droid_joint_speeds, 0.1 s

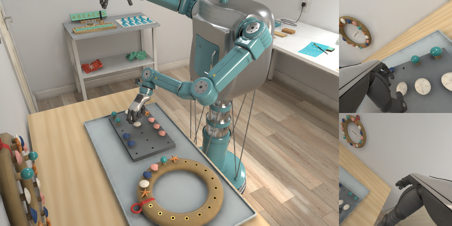R joints 114 33 -59 95 75 -111 55, 490 -170 535, 0 -1 -100, 100 0 0, 96, tips 15 -12 123, 21 106 124, 4 106 125. L joints 56 7 -75 80 13 -96 97, 517 45 57, 1 1 -100, -85 -52 -2, 25, tips 16 -19 106, 16 -75 107, 7 -43 74. Torso joints 353. Base. Camera 838 1033 820, -37 -73 -57, -89 45 0

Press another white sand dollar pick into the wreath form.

[0.00, 0.00, 0.00, 0.00, 0.00, 0.00, 0.00, 0.00, 0.000, 0.000, 0.000, 0.000, 0.000, 0.000, 0.000, 0.000, 0.000, -0.09, -0.04, -0.04, -0.19, -0.08, 0.18, 0.03, 0.74, 0.000, 0.000, 0.000, 0.000, 0.000, 0.000, 0.000, 0.000, 0.000, 0.000, 0.000, 0.000, 0.00]
